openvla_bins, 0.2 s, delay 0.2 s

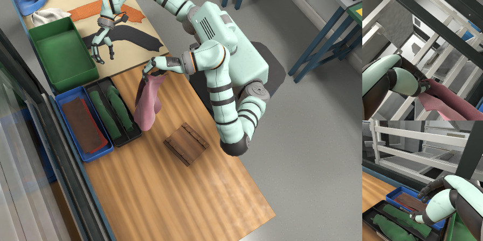R -284 -235 1060, 23 84 49, -76 47 -44, 28, tips 12 19 104, 18 60 106, 4 60 105. L -99 -128 819, -66 45 60, 73 18 66, 0, tips 12 -38 103, 15 -47 105, 4 -42 104. Base. Camera 1938, 8 -40 -91

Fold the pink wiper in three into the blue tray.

130 125 124 126 133 121 95 128 128 128 128 129 128 128 129 128 130 122 128 126 135 143 0 128 128 128 128 128 128 128 128 128 128 128 128
